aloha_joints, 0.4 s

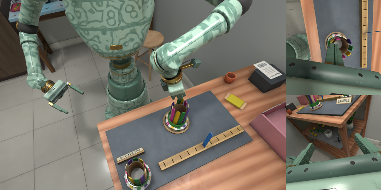R joints -22 41 -8 98 -70 50 -115, 324 -241 847, 50 80 -33, 83 -55 -6, 110. L joints 88 37 -102 101 -145 115 117, 454 237 979, 1 34 -94, 100 -3 0, 0. Torso joints 403. Base. Camera 803 70 1495, -59 4 -81, 12 99 -4
[1.539, 0.652, -1.778, 1.769, -2.522, 1.998, 2.036, 0.00, -0.377, 0.713, -0.132, 1.707, -1.227, 0.871, -2.003, 1.00, 0.403, 0.000, 0.000, 0.000]

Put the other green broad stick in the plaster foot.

[1.516, 0.648, -1.780, 1.757, -2.533, 1.979, 2.047, 0.00, -0.377, 0.713, -0.132, 1.707, -1.227, 0.871, -2.003, 1.00, 0.403, 0.000, 0.000, 0.000]
